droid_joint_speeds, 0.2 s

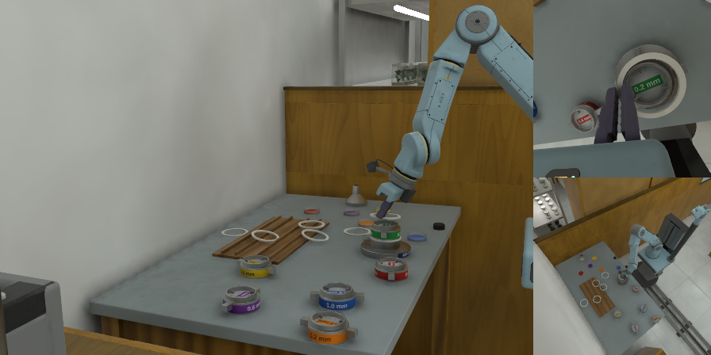R joints 18 37 34 132 63 -28 143, 519 69 113, 47 4 -88, -13 -99 -11, 5. Torso joints 531. Base. Camera 182 1540 505, 40 -90 -19, -91 -40 -2

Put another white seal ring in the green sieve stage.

[-0.01, 0.00, 0.01, 0.02, -0.01, -0.02, 0.02, 1.00, 0.000, 0.000, 0.000, 0.00]
